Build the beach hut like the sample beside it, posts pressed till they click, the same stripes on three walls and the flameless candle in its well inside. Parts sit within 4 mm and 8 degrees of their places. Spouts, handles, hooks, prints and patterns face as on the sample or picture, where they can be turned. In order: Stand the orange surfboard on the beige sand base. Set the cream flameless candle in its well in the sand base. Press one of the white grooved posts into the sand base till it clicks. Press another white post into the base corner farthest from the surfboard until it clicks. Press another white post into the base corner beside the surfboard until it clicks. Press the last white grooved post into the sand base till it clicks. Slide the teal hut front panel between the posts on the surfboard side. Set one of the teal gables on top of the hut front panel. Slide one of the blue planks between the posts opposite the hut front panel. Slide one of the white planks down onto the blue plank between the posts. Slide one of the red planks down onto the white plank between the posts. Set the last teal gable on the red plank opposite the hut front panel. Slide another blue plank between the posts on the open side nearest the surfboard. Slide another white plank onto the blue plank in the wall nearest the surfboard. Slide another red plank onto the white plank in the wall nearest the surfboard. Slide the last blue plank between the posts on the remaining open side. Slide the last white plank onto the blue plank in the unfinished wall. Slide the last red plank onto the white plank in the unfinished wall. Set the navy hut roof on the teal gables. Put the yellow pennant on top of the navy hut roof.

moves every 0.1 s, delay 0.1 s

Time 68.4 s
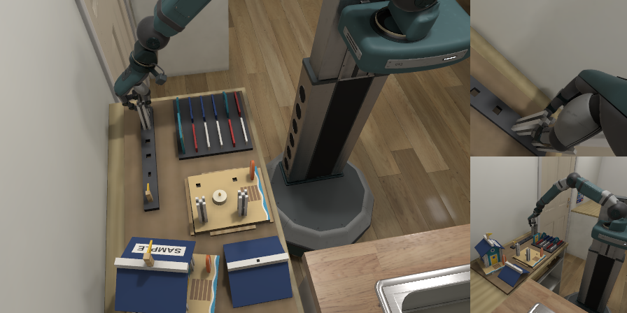C556 R432689418516598505403517485008t516530624i516561626m506544570e520578430

R500499499m500500498
R501499494500499500500
R503498488500497500500
R504496484500497500500
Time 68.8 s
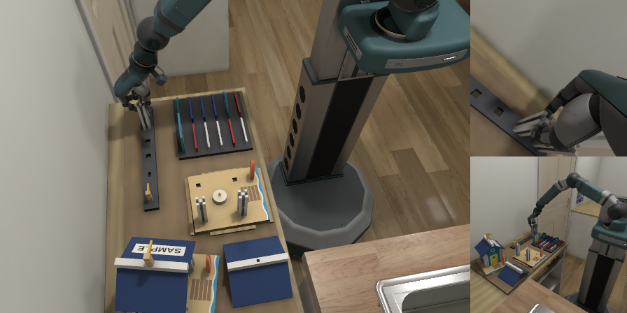C556 R433689415516598506403517483008t515530624i516561626m506544568e521577429

R504492484500498500500i500495499
R505485489
R508476492499500500500
R514466490t501505499
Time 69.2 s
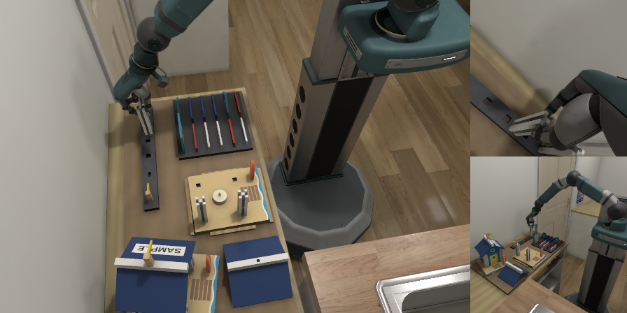C556 R435682410516599505403517482007t515530624i515562626m506544568e523572427

R521459487498501500500
R530460482497502500500
R538467478496503499500
R543476475495503499500
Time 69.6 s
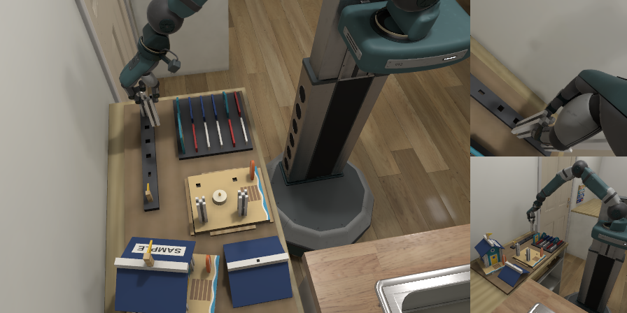C556 R447666403516599501403515483007t516530624i515562626m506544567e535556425

R546483473495502500500
R548488471495502500500t500506499i501493498
R548492471495501499500
R545500472495501499500m500500499
